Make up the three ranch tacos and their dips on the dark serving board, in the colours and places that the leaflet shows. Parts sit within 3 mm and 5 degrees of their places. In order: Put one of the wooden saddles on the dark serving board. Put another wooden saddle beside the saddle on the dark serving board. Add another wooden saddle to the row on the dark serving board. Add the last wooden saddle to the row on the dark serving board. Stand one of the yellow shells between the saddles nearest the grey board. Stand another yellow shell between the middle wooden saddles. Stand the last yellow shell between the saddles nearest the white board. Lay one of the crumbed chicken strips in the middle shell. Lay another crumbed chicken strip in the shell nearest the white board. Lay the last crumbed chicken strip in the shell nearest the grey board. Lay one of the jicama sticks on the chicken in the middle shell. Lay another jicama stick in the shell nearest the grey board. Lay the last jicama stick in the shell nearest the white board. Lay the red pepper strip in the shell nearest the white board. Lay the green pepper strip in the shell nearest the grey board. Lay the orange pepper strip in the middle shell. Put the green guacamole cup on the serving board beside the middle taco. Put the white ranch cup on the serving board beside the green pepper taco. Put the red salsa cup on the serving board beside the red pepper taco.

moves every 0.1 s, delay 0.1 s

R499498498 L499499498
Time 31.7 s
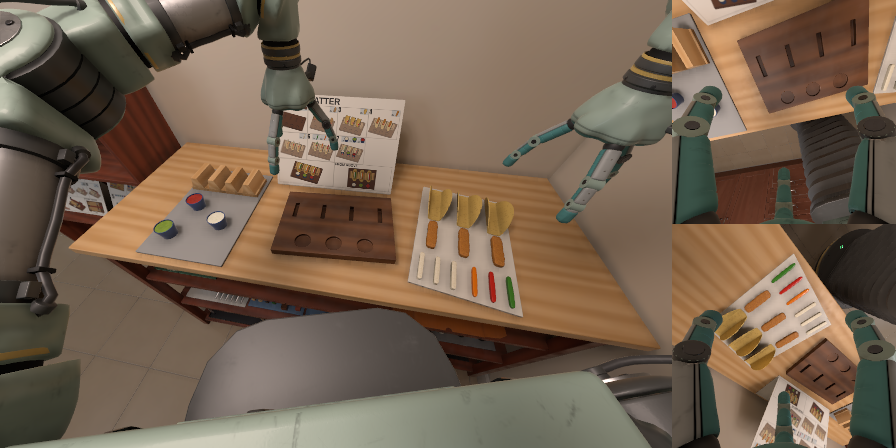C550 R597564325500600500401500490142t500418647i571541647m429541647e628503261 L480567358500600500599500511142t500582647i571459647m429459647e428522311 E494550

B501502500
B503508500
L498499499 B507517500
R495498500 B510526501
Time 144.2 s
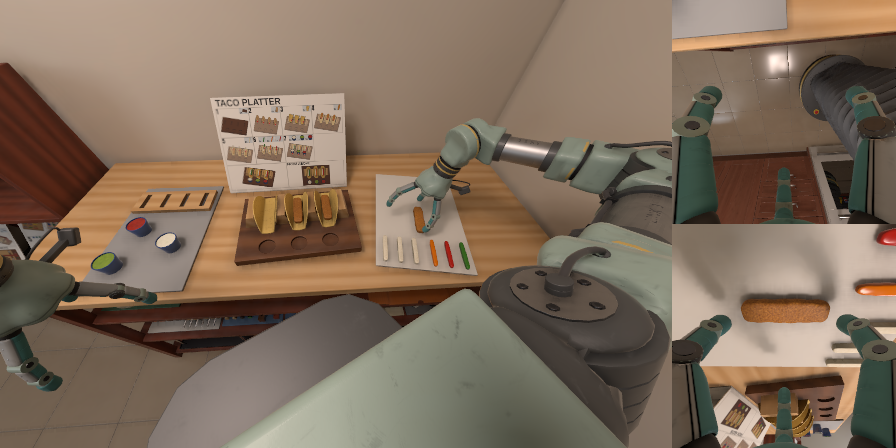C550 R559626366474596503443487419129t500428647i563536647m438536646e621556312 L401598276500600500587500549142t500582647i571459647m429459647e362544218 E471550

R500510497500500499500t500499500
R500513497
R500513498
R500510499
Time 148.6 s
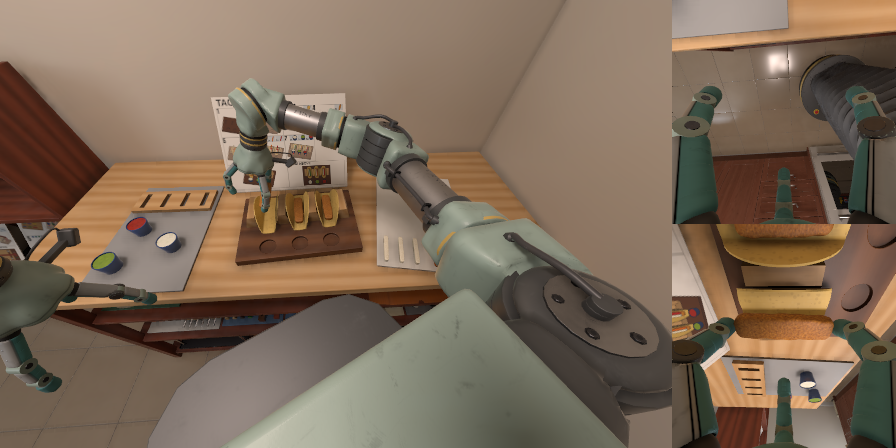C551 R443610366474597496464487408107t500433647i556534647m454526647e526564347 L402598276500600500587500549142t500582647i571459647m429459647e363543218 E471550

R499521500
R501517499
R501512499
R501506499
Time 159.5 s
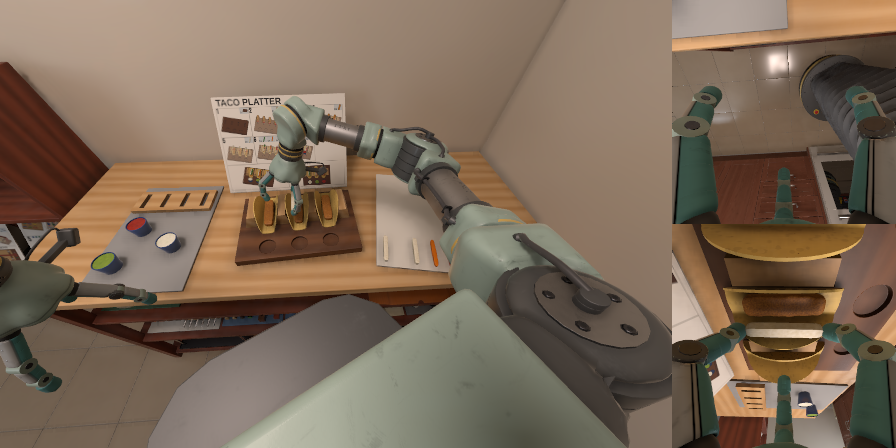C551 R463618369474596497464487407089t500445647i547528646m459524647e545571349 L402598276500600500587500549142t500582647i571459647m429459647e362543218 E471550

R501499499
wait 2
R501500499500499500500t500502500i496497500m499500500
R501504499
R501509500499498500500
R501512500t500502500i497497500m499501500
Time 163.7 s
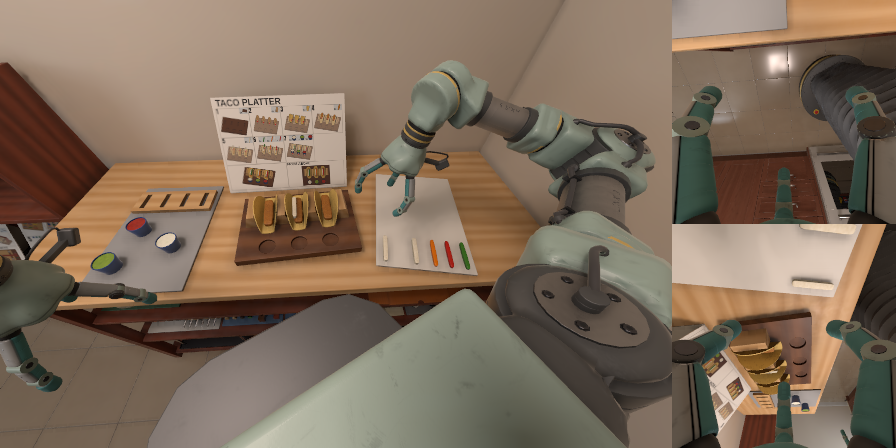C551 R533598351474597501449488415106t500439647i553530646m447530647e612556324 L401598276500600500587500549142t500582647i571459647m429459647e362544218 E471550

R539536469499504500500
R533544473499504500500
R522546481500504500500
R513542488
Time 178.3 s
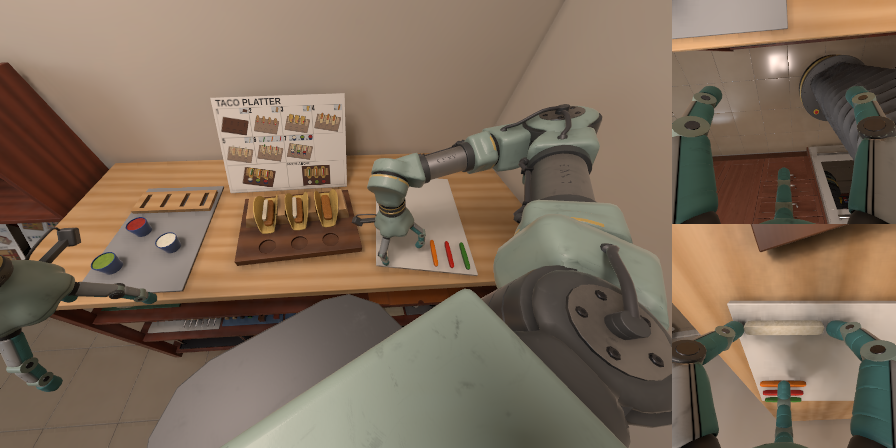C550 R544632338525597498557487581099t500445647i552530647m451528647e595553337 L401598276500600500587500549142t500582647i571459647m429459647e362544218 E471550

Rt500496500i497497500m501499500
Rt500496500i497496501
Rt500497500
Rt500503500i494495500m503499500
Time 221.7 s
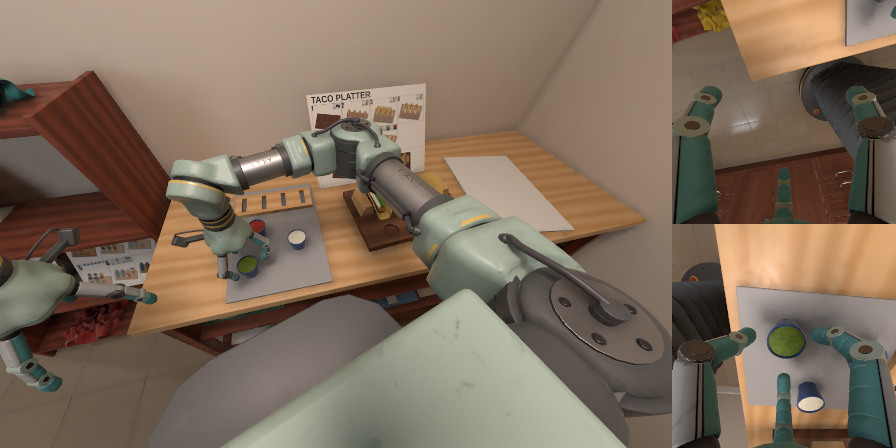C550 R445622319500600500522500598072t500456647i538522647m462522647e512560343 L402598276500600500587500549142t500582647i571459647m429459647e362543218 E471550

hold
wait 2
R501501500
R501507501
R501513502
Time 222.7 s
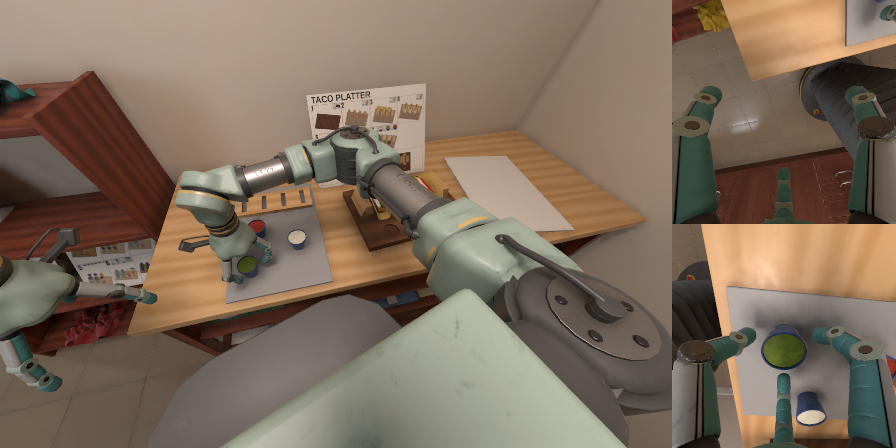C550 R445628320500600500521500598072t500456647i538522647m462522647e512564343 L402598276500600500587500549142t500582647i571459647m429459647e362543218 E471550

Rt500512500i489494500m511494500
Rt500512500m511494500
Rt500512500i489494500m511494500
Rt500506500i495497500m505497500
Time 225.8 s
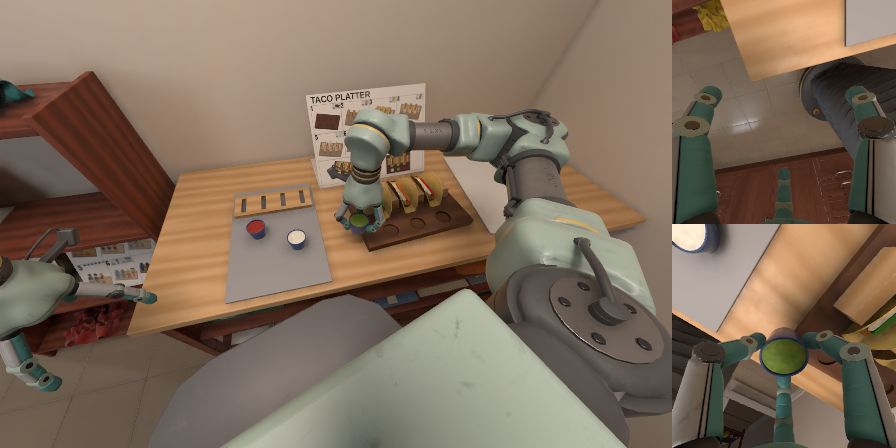C551 R519614344499600500594501534047t500468646i528516646m473515646e587557341 L402598276500600500587500549142t500582647i571459647m429459647e362544218 E471550

R560499518500522499500
R559498517500522499500
R559498517500523499500
R559499517500523500500
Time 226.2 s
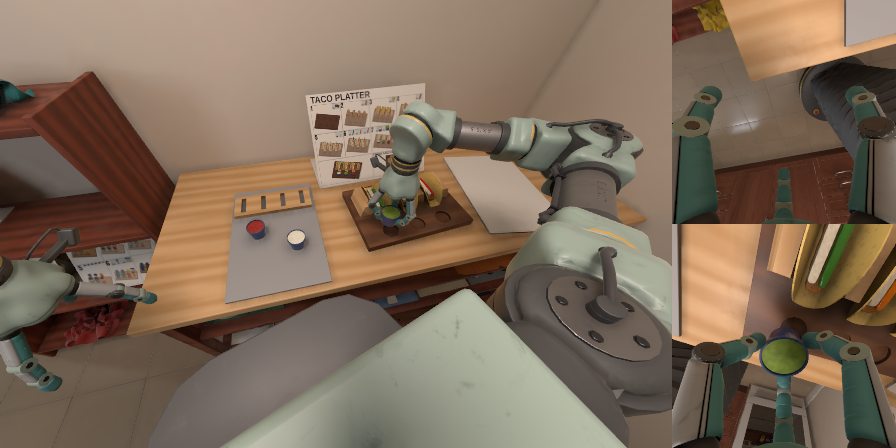C550 R541614351499600500600501506047t500468646i528516646m473515646e606556329 L401598276500600500587500549142t500582647i571459647m429459647e362544218 E471550

R556501517500521500500
R549504515500516500500
R537509511500511499500
R521515506
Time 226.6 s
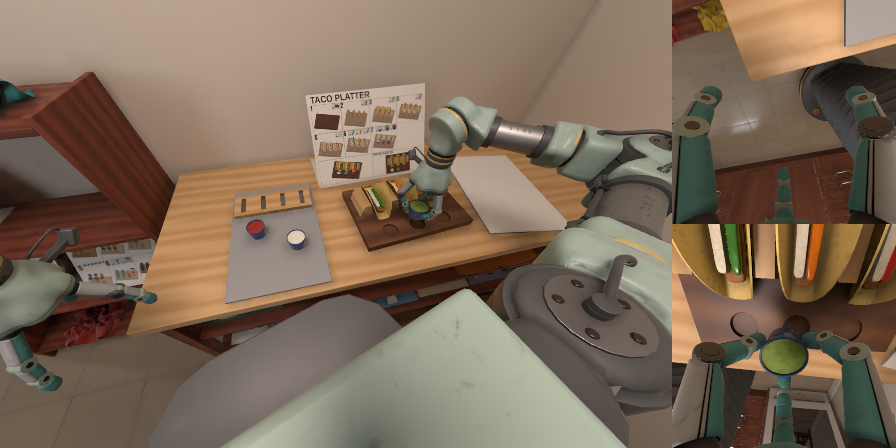C550 R561615358499600499598501481047t500468646i528516646m473515646e617554317 L401598276500600500587500549142t500582647i571459647m429459647e361544218 E471550

R508518501
R501517499501500500500
R500512498
R500506498
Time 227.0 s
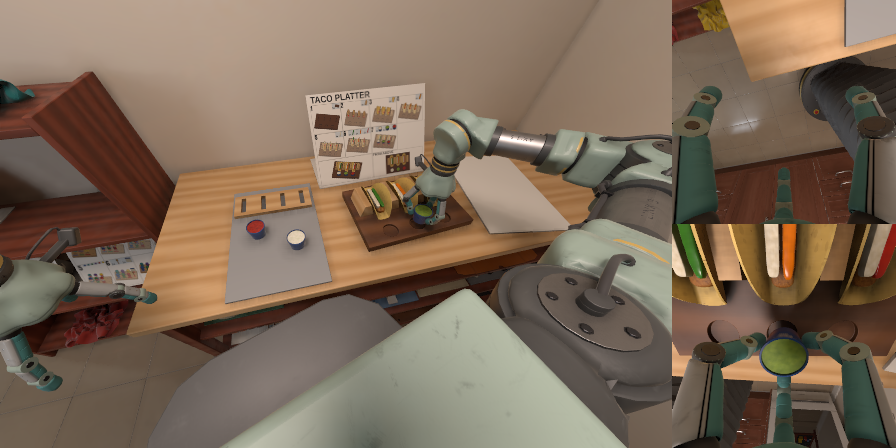C551 R564622359500600499598500478047t500468646i528516646m473515646e619555315 L401598276500600500587500549142t500582647i571459647m429459647e362544218 E471550

hold
hold
R499498499
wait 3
R500499499
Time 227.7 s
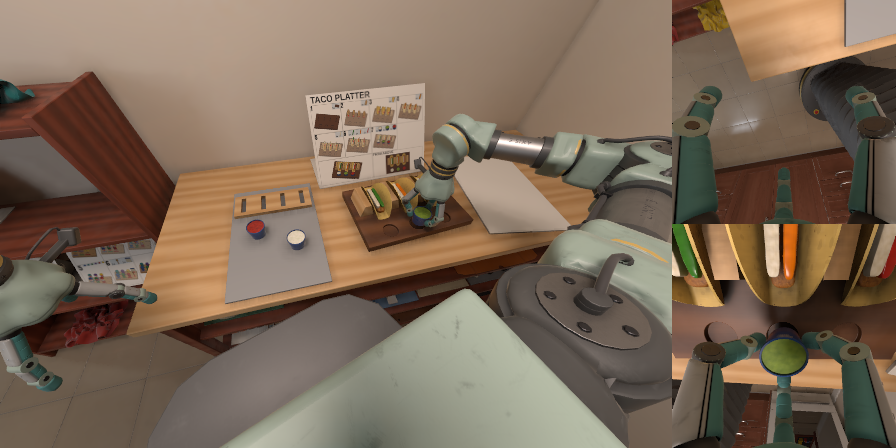C550 R564623359499600500598500478047t500468646i528516646m473515646e619555315 L401598276500600500587500549142t500582647i571459647m429459647e362544218 E471550

R499502499
R498506499
R497509499501500500500
R498509499
R499507498
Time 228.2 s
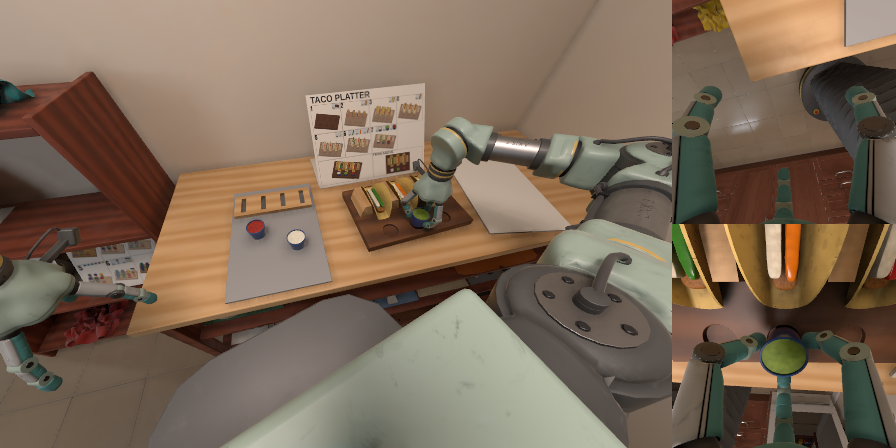C550 R564626359499600500598501479047t500468646i528516646m473515646e619556316 L401598276500600500587500549142t500582647i571459647m429459647e362544218 E471550

R500504498
hold
hold
hold
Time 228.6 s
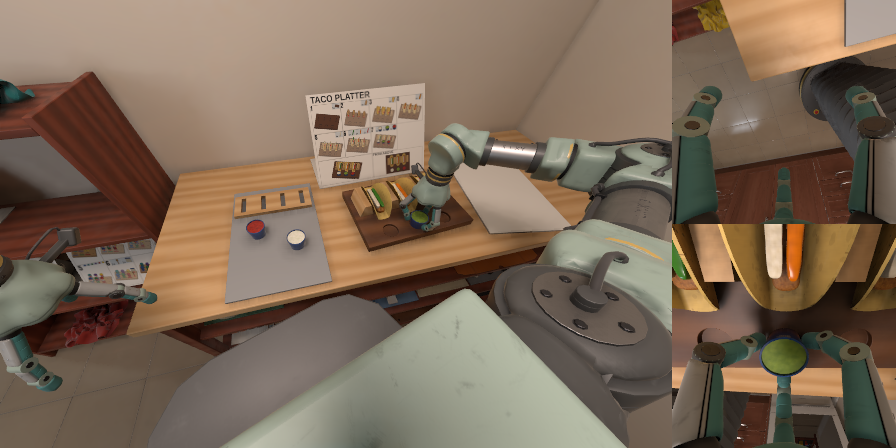C550 R563628359499600501598501479047t500468646i527516646m473515646e619556316 L401598276500600500587500549142t500582647i571459647m429459647e362544218 E471550

Rt500502499i497498499m503498499
R500498499t500501500i499500500m501500500
Rt500499500i501501500m499501500
R500497499t500497500i502501500m498501500
R500496499t500496500i503502500m497502500
R500495499t500494500i505503500m494503500
R500493499t500495500i505503500
R500488499m496502500
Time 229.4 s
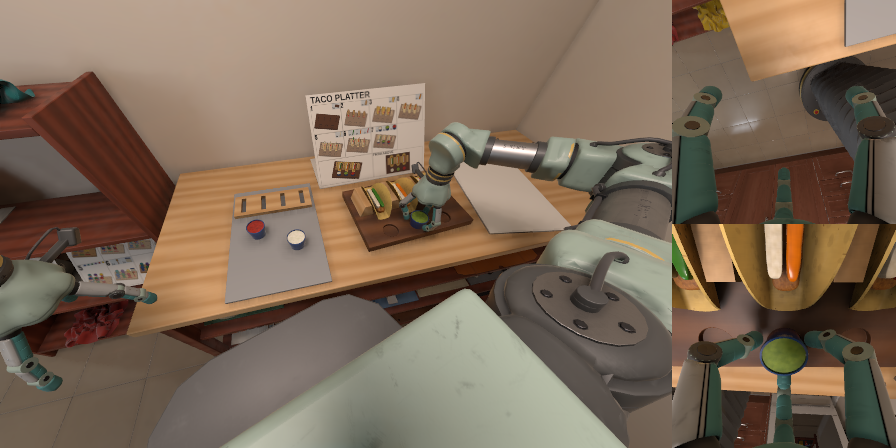C550 R563627359499600501598501478056t500464646i531518647m470518646e619556316 L401598276500600500587500549142t500582647i571459647m429459647e362544218 E471550

R495482498500501500500t500495500i505503500m495503500
R484474496500504500500t500495500
R470473493500506500500m496502500
R455481491500508500500
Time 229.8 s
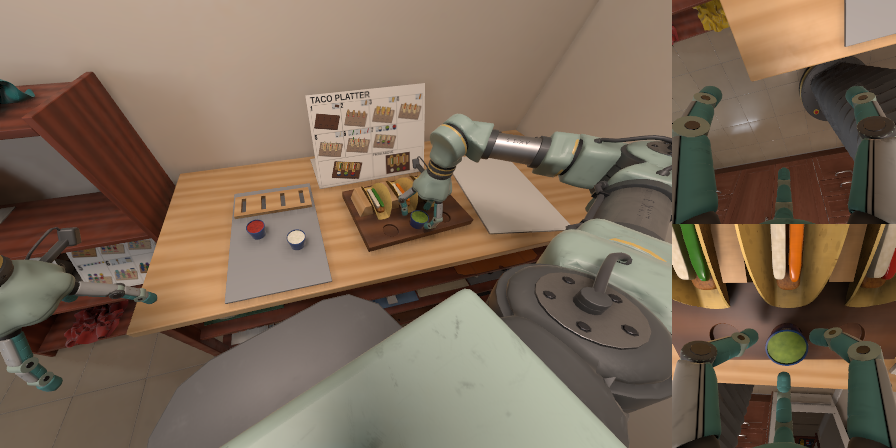C550 R561622358499600501597501477068t500458646i536521647m464521646e618556316 L401598276500600500587500549142t500582647i571459647m429459647e361544218 E471550

R445491489500509499500
R440498488500510499500
R439499488500510500500
R440499488500510500500
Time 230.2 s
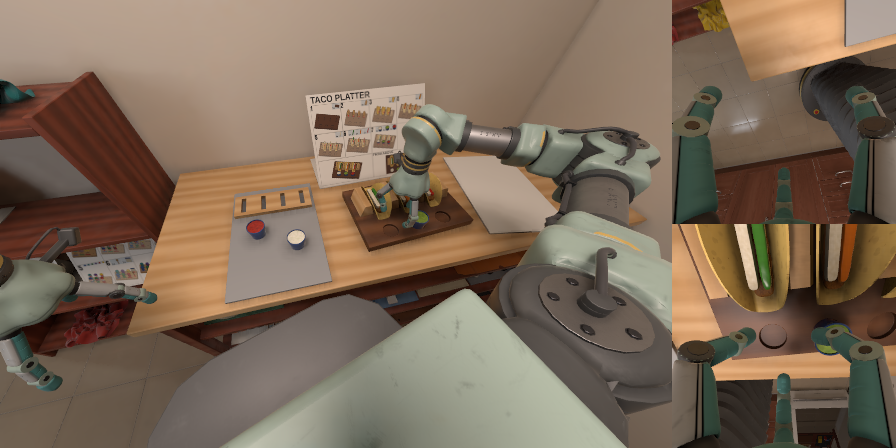C550 R543617355500600501594500466072t500456646i537522647m462522646e608558327 L401598276500600500587500549142t500582647i571459647m429459647e362544218 E471550

R440499487500510500500
R440499487500510500500
R440499488500510501500
R440498488500510501500
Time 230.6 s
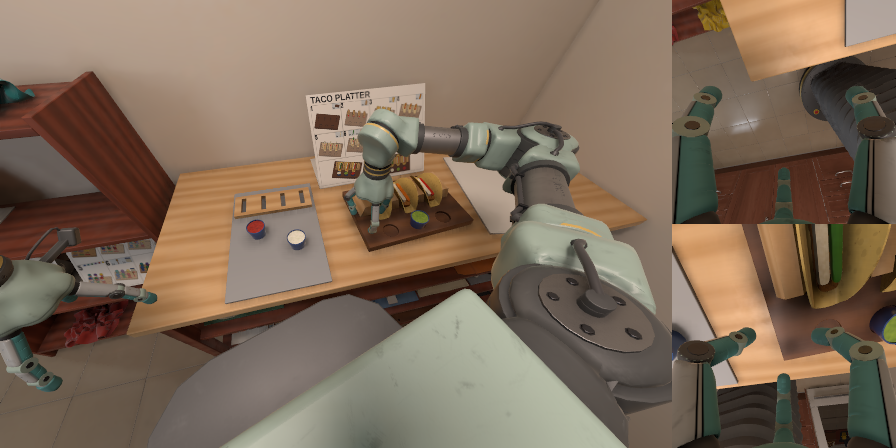C551 R521617351501600501589500454072t500456646i538522647m462522646e590562339 L401598276500600500587500549142t500582647i571459647m429459647e362544218 E471550

R440498488500510500500
R440499488500510500500
R440499488500510500500
R441499488500510501500
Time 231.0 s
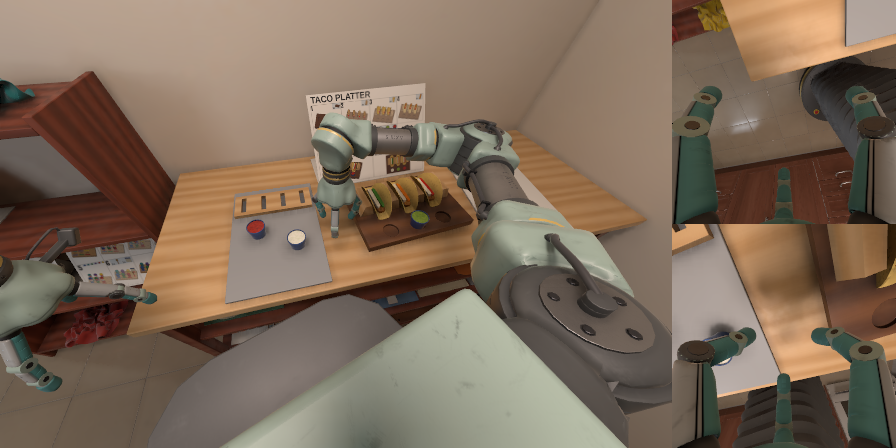C551 R499617347501600500582500443072t500456646i538522647m462522646e569565347 L402598276500600500587500549142t500582647i571459647m429459647e362544218 E471550

R445500489500509501500
R455505491500507500500
R468510493500505500500
R484512496
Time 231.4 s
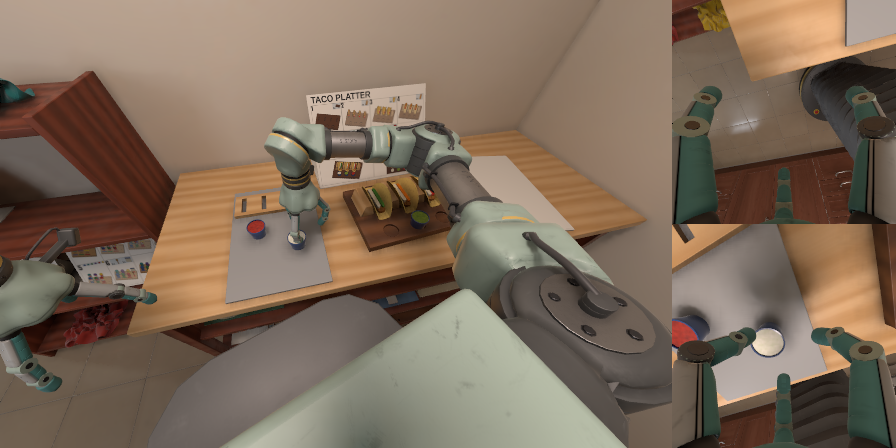C551 R479618343501600500575499434072t500456646i538522647m462522646e548567350 L402598276500600500587500549142t500582647i571459647m429459647e362543218 E471550

R495510498
R501506500
hold
hold
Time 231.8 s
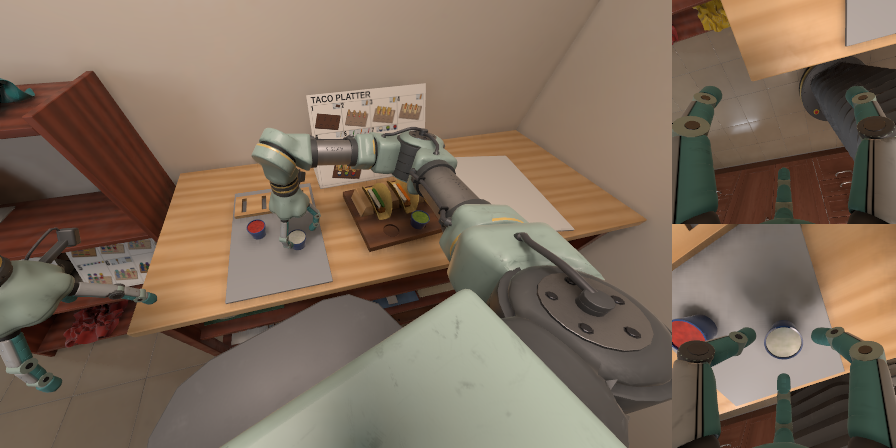C551 R474622342501600500574499432072t500456646i538522647m462522646e544569349 L402598276500600500587500549142t500582647i571459647m429459647e362543218 E471550

hold
R501499499
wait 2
R501501499
R501506498
R501512498500500501500
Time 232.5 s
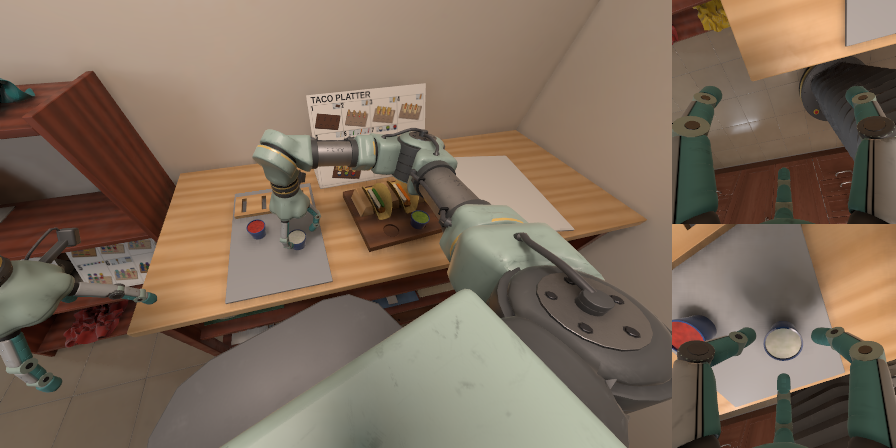C551 R474623342501600500574500432072t500456646i538522647m462522646e544570349 L402598276500600500587500549142t500582647i571459647m429459647e362544218 E471550

R501515498
R501515499
R501512499
R501507499t500507500i494497500m506497500
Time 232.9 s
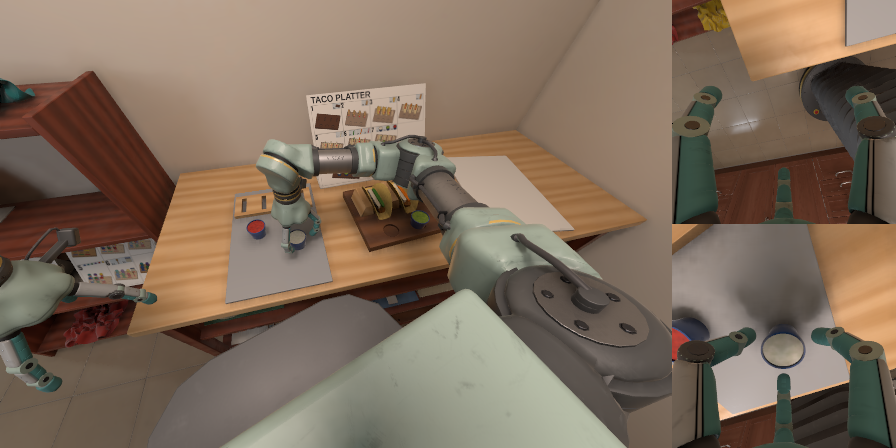C551 R474628342500600500574500432072t500456646i538522647m462522646e544573348 L402598276500600500587500549142t500582647i571459647m429459647e362544218 E471550

R501503499t500512500i490494500m510494500
Rt500512500i490494500m510494500
Rt500512500i490494500m510494500
Rt500511500i490494500m510494500
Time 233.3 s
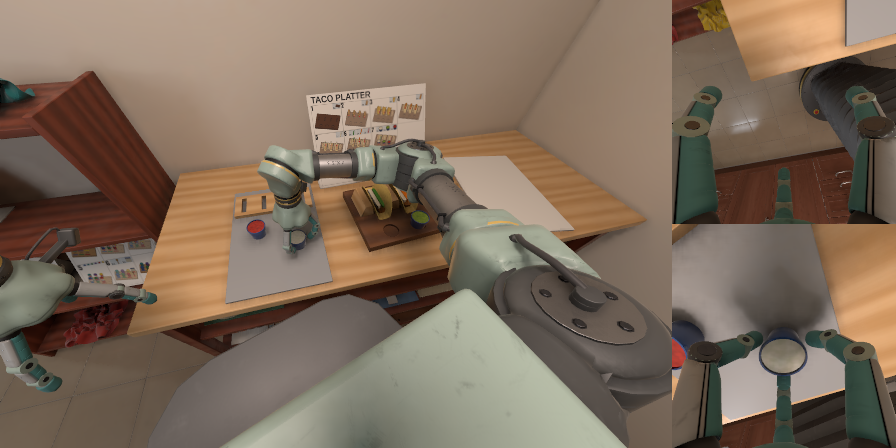C551 R474630342500600500574500432053t500466647i530517647m470517646e544575348 L402598276500600500587500549142t500582647i571459647m429459647e362543218 E471550

Rt500502499i497498499m502499499
Rt500504497i494496497m506497497
hold
Rt500504498
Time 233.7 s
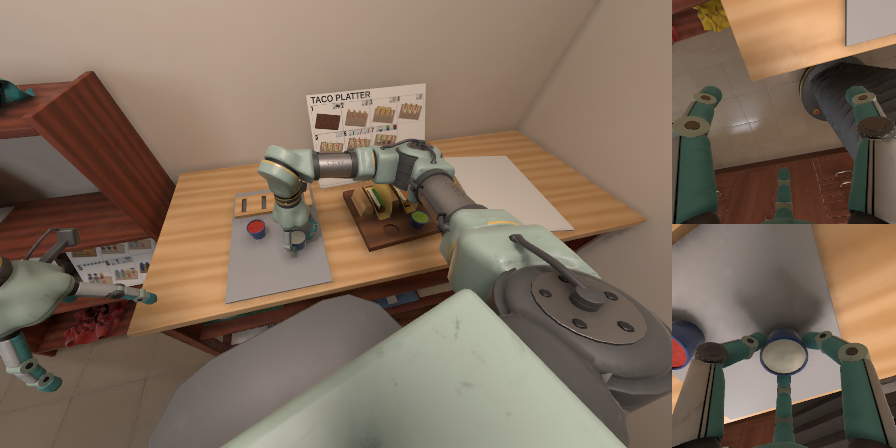C550 R474630342500600500574500432048t500468647i527516647m472516647e544575348 L402598276500600500587500549142t500582647i571459647m429459647e362543218 E471550

Rm505497498
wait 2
R501496500
R501491500
R503483500500499500500
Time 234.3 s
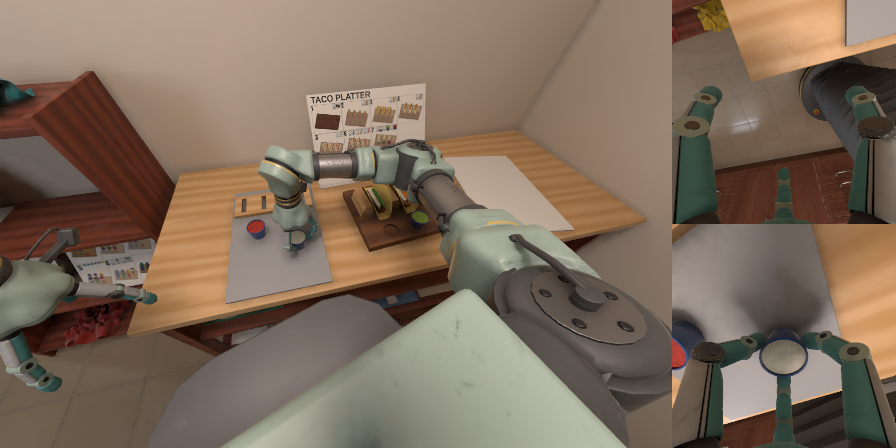C551 R474630342500600500574500432047t500468646i527515646m473516646e544575348 L402598276500600500587500549142t500582647i571459647m429459647e362543218 E471550

R509473500500496500500
R521466502500493500500
R538466505500490500500
R552471507500488500500
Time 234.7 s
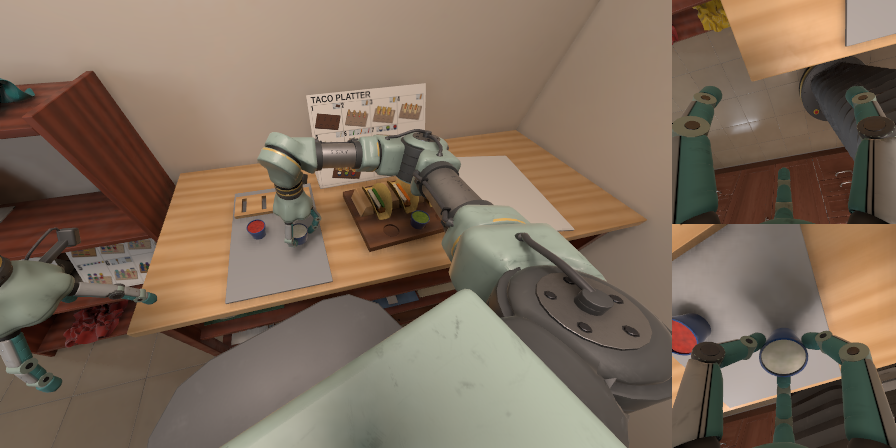C551 R476624342500600500576500435047t500468646i527515646m473516646e547569349 L402598276500600500587500549142t500582647i571459647m429459647e362543218 E471550

R561480508500487500500
R564487509500486500500
R565493509500486500500
R565496509500487500500
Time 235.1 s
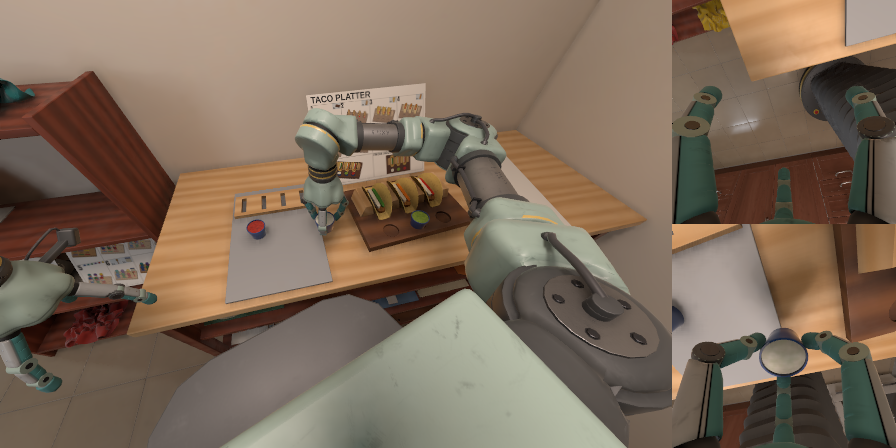C551 R497614345499600500586501449047t500468646i527515646m473515646e567561348 L402598276500600500587500549142t500582647i571459647m429459647e362544218 E471550

R565498509500487499500
R565499508500487499500
R564499508500486499500
R560500507500487500500
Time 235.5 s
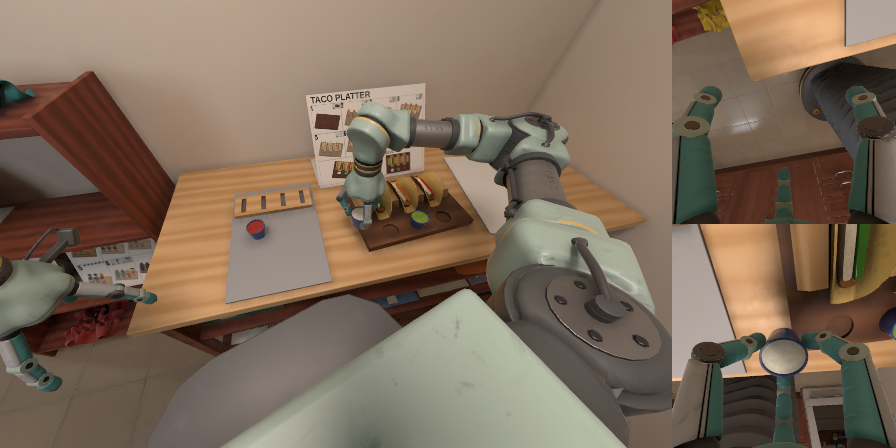C551 R518613349500600500593501462047t500468646i527515646m473515646e591558339 L402598276500600500587500549142t500582647i571459647m429459647e362544218 E471550

R552504507500490500500
R539510505500493500500
R522516502500496499500
R508518500
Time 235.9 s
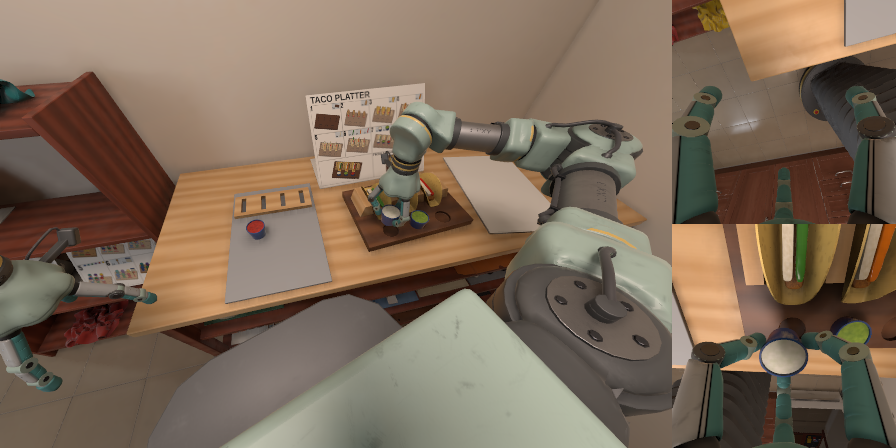C550 R540615352499600500597501477047t500468646i527515646m473515646e607556328 L401598276500600500587500549142t500582647i571459647m429459647e361544218 E471550

R500516500
R499512499
R500506499
hold
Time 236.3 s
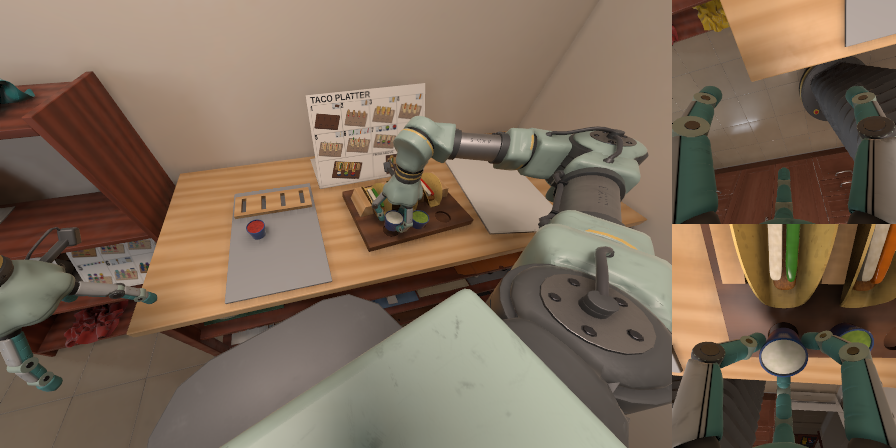C551 R542622352500600500598500479047t500468646i527515646m473515646e608558327 L401598276500600500587500549142t500582647i571459647m429459647e362544218 E471550

hold
hold
hold
R499500499
R499503498
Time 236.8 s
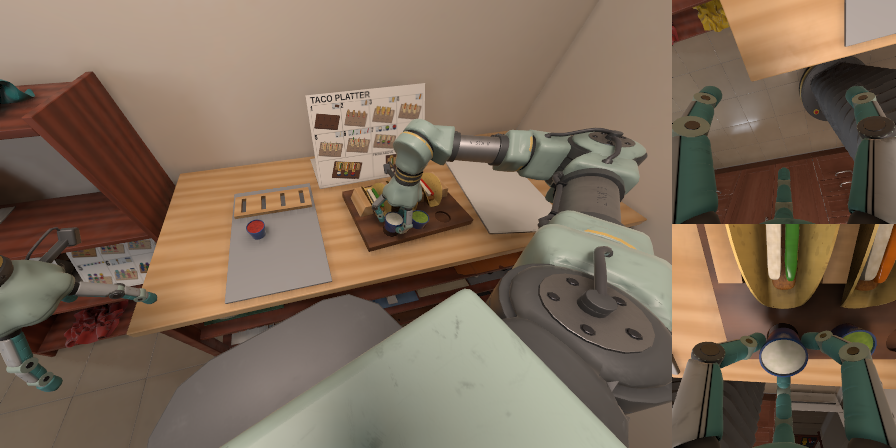C550 R542623352500600500598500479047t500468646i527515646m473515646e608558327 L401598276500600500587500549142t500582647i571459647m429459647e362544218 E471550

R500507497
R500509497
R500510498
R500508499
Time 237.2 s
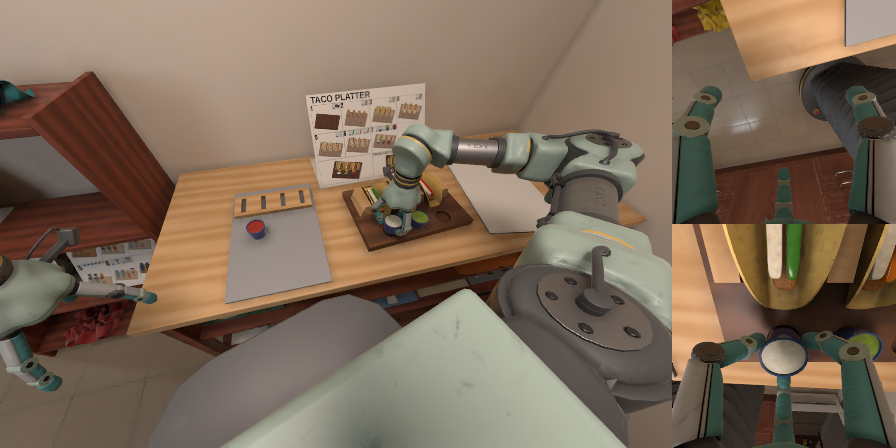C550 R542625352500600500598500479047t500468646i527515646m473515646e608559327 L401598276500600500587500549142t500582647i571459647m429459647e362544218 E471550

R500505499
hold
hold
hold
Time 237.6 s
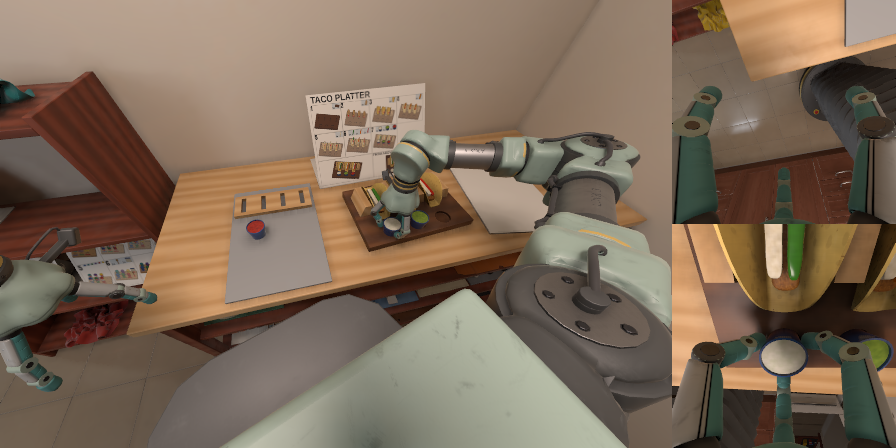C551 R542628352500600500598500479047t500468646i527515646m473515646e608560327 L401598276500600500587500549142t500582647i571459647m429459647e362544218 E471550

Rt500503499i497498499m503498499
Rt500501500i499500500m501500500
R500498499t500499500i501501500m499501500
R500497499t500497500i502501500m498501500
R500496499t500496500i503502500m497502500
R500496499t500494500i506503500m495503500
R500493499
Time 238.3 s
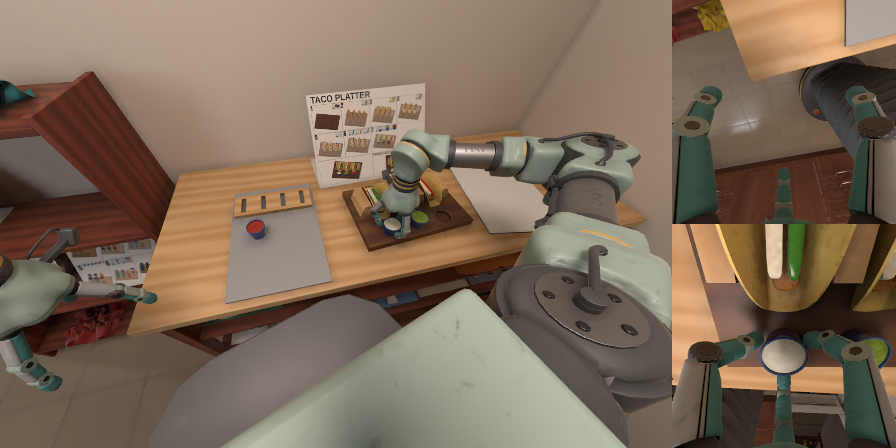C550 R542627352500600500598500479053t500465646i529517647m470517646e608560327 L401598276500600500587500549142t500582647i571459647m429459647e362544218 E471550

R500487499i504502500
R495480499500501500500t500495500i505503500m495503500
R481474499500504500500t500495500
R464475498500507500500
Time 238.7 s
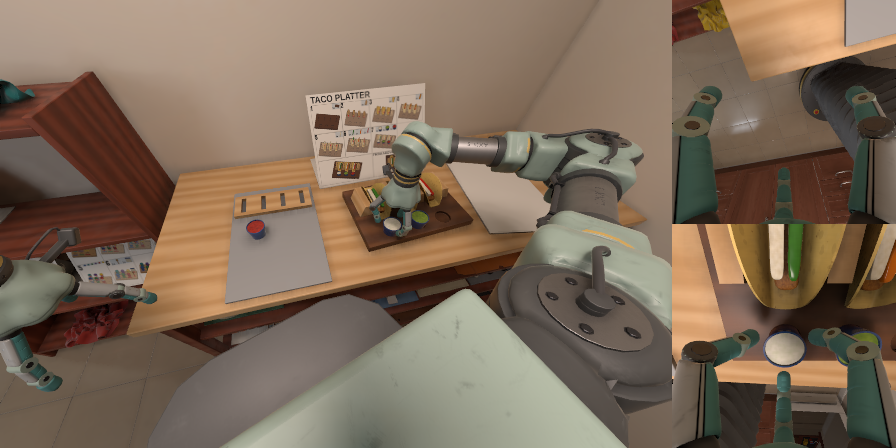C550 R541623352500600500598500478066t500459646i536520647m465520646e608559328 L401598276500600500587500549142t500582647i571459647m429459647e362544218 E471550

R448482499500509500500
R439492499500510499500
R435498499500510500500
R434499498500510500500
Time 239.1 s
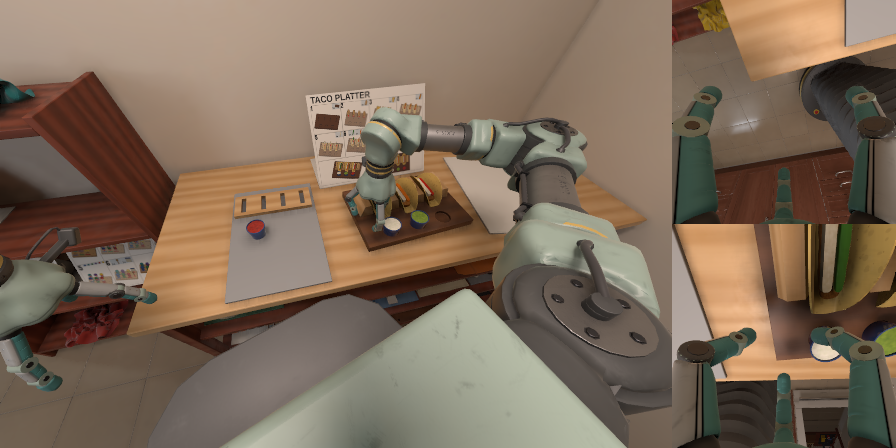C550 R522617352501600500594499467071t500456646i538522647m463521646e594559338 L401598276500600500587500549142t500582647i571459647m429459647e362544218 E471550

R435499498500510500500
R435498498500510500500
R435499498500510500500
R435499498500509501500
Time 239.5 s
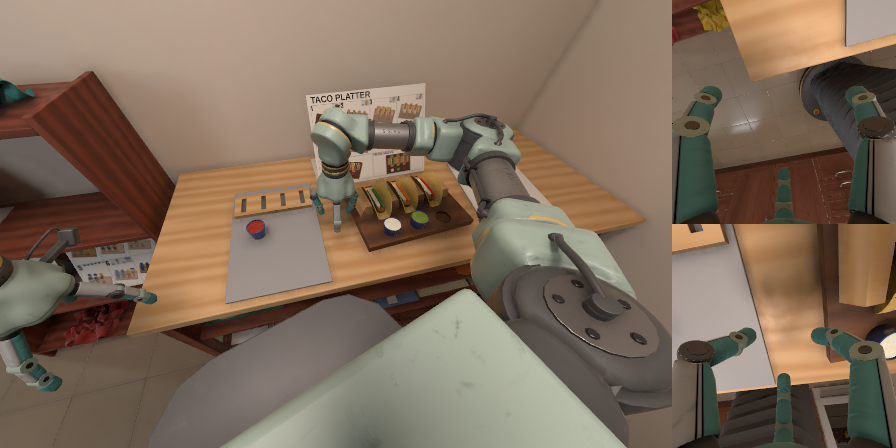C551 R498617352501600499589499455071t500456646i538522647m463521646e571562347 L402598276500600500587500549142t500582647i571459647m429459647e362543218 E471550

R435499498501509501500
R435498499501510501500
R435498499501510500500
R436499499500510500500
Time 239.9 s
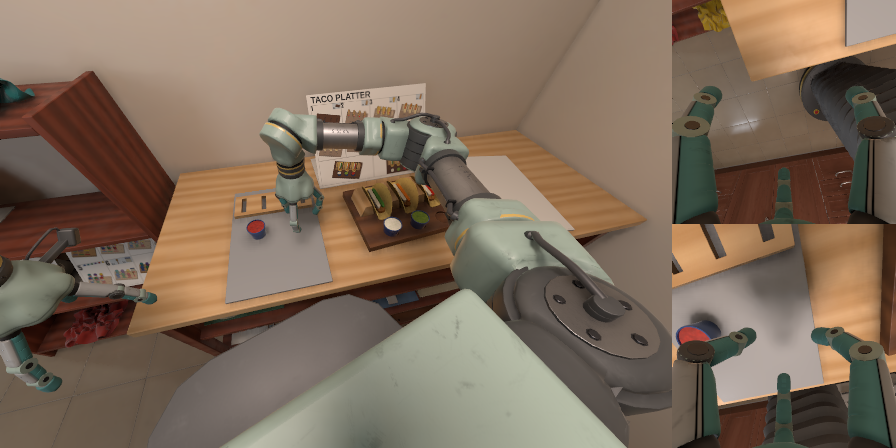C551 R474617351501600499583499444071t500456646i538522647m463521646e547563350 L402598276500600500587500549142t500582647i571459647m429459647e362543218 E471550

R436499498500509501500
R440501498501509501500
R449504499501507501500
R463508499501505501500
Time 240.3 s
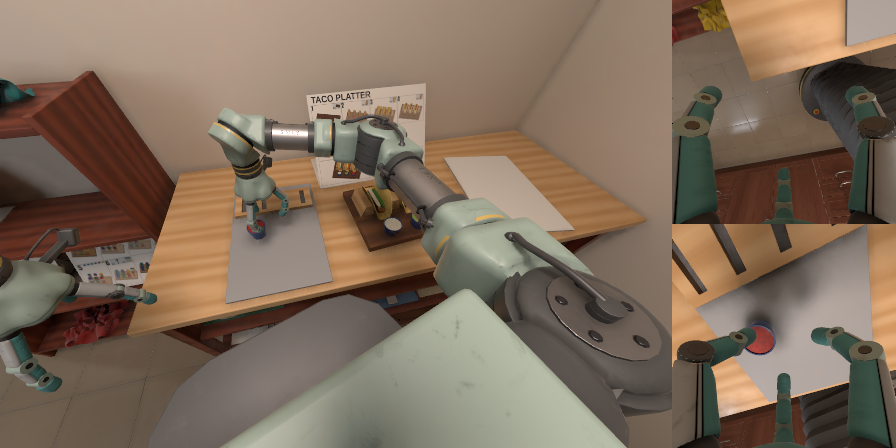C551 R453618351501600499577499436071t500456646i538522647m463521646e523562347 L402598276500600500587500549142t500582647i571459647m429459647e362543218 E471550

R480511500
R494511499
R501507500
hold
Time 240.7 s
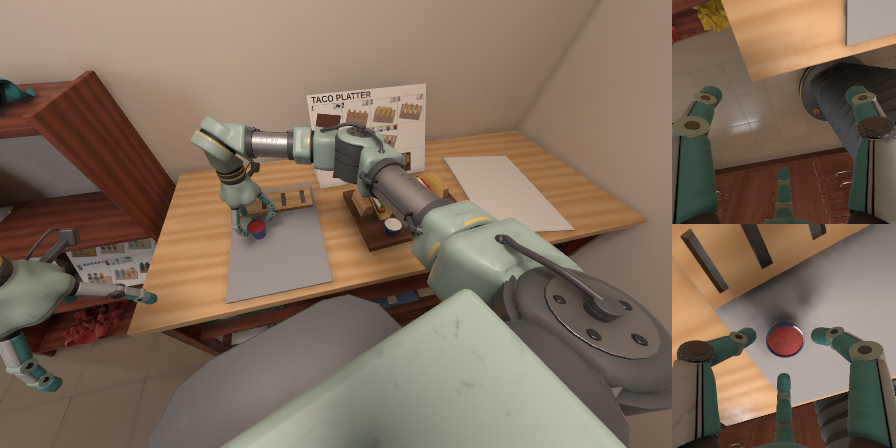C550 R443622351501600500574499432071t500456646i538522647m463521646e513564343 L402598276500600500587500549142t500582647i571459647m429459647e363543218 E471550

hold
R501499499
hold
hold
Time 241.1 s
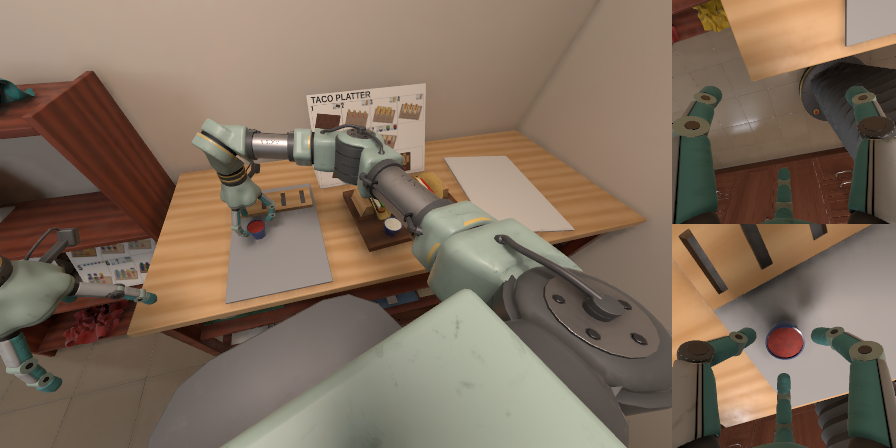C551 R443622351500600500574500433071t500456646i538522647m463521646e513565343 L402598276500600500587500549142t500582647i571459647m429459647e362543218 E471550

hold
R502501499
R503506499
R503512499
R503515499
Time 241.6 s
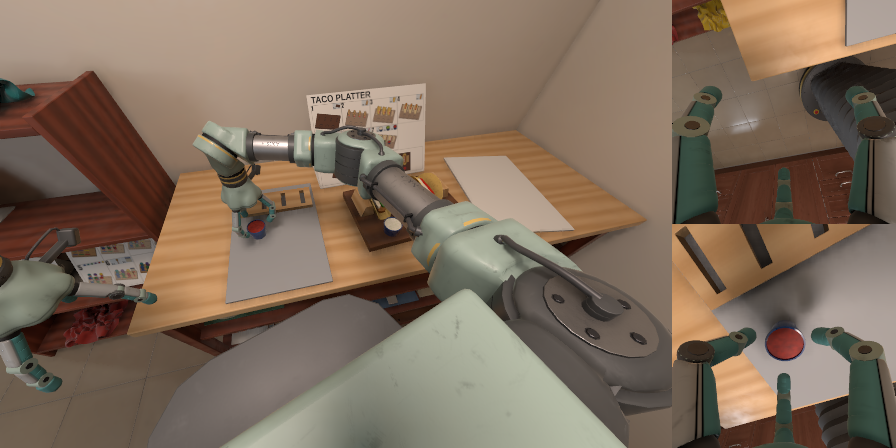C550 R443623351500600500574500433071t500456646i538522647m463521646e513566343 L402598276500600500587500549142t500582647i571459647m429459647e362543218 E471550

R502515499
R502511499
R502507499t500506500i494497500m505497500
R502503499t500512500i490494500m510494500
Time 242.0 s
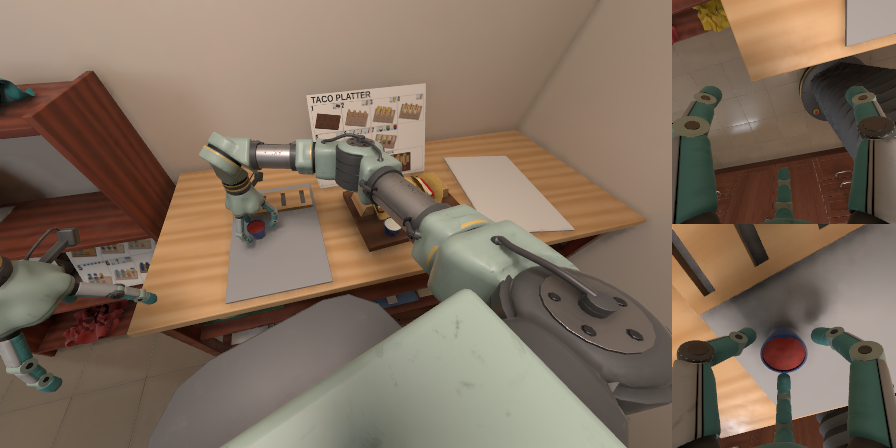C551 R443629351500600500574500433071t500456646i537521647m463521646e514569343 L402598276500600500587500549142t500582647i571459647m429459647e362543218 E471550

Ri490494500m510494500
Rt500511500i489494500m510494500
Rt500508500i490494500m510495500
Rt500502499i497498498m502499499
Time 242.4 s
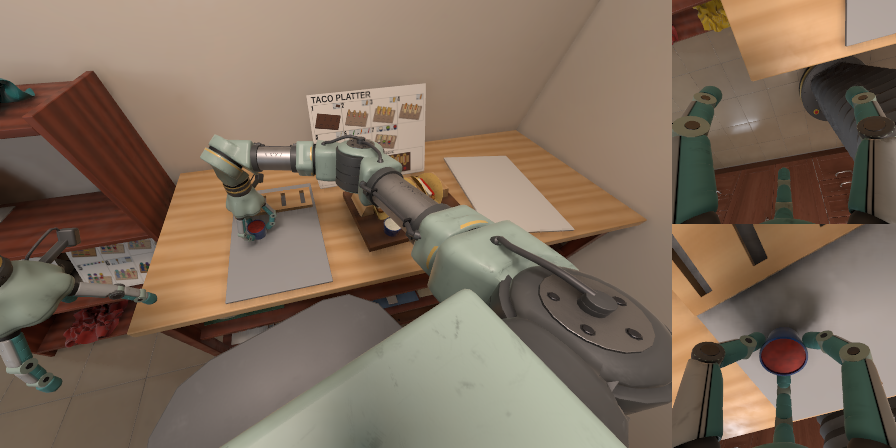C551 R443630351500600500574500433048t500468647i528516647m473516647e514570343 L402598276500600500587500549142t500582647i571459647m429459647e362543218 E471550

Rt500504498i494496497m505497498
Rm505497497
hold
hold
R501496500
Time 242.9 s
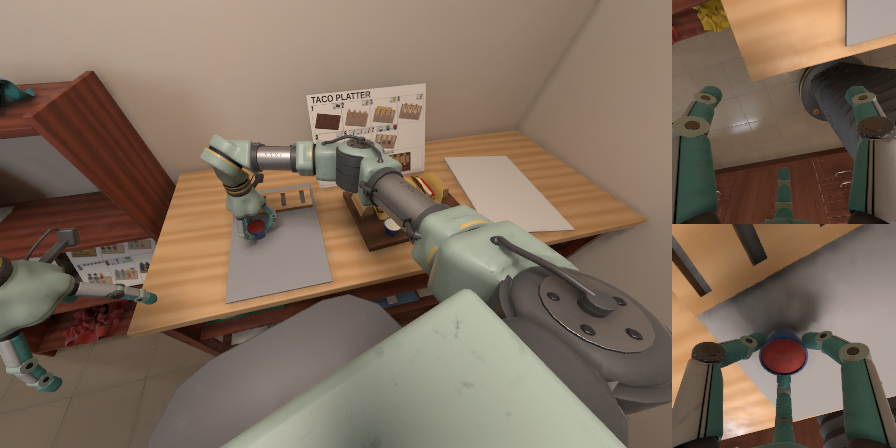C551 R444630351500600500574500433047t500468646i527516647m473515646e514570343 L402598276500600500587500549142t500582647i571459647m429459647e362543218 E471550

R501491500
R504483500
R510471500500499500500
R522463501500498500500
